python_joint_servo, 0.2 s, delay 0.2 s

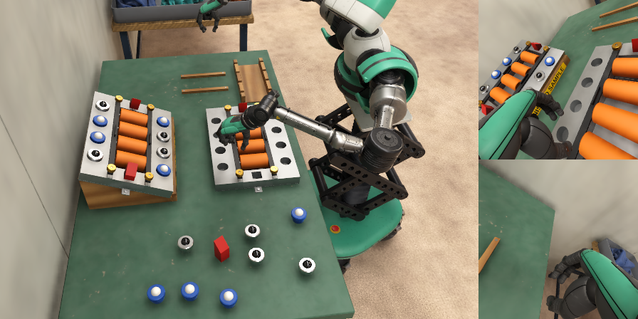R joints 113 76 -91 94 72 -69 36, 582 -441 141, 0 0 -100, 96 -27 0, 27, tips 14 25 124, 24 68 126, 6 67 126, -10 40 65, -21 39 59. L joints 94 73 -74 105 92 -61 -2, 550 266 111, 1 -3 -100, -83 56 -3, 43, tips 15 -18 125, 24 -76 126, 6 -76 125, -10 -40 66, -21 -39 60. Torso joints 187. Base. Camera 657 1311 1061, -8 -71 -70, -99 12 0
right.servo_j([1.969, 1.333, -1.581, 1.641, 1.265, -1.213, 0.623])
right.gripper.move(0.027)
right.move_thumb(0.014, 0.025, 0.124)
right.move_index(0.024, 0.068, 0.126)
right.move_middle(0.006, 0.067, 0.126)
right.move_ring(-0.010, 0.040, 0.065)
right.move_little(-0.021, 0.039, 0.059)
left.servo_j([1.647, 1.268, -1.295, 1.841, 1.610, -1.062, -0.027])
left.gripper.move(0.043)
left.move_thumb(0.015, -0.018, 0.125)
left.move_index(0.024, -0.076, 0.126)
left.move_middle(0.006, -0.076, 0.125)
left.move_ring(-0.010, -0.040, 0.066)
left.move_little(-0.021, -0.039, 0.060)
torso.move(0.187)
base.move(0.000, 0.000, 0.000)

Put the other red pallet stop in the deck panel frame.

right.servo_j([1.968, 1.333, -1.583, 1.641, 1.264, -1.212, 0.624])
right.move_ring(-0.010, 0.040, 0.066)
left.servo_j([1.672, 1.356, -1.326, 1.716, 1.367, -1.089, 0.350])
left.move_thumb(0.015, -0.017, 0.125)
left.move_little(-0.021, -0.039, 0.059)
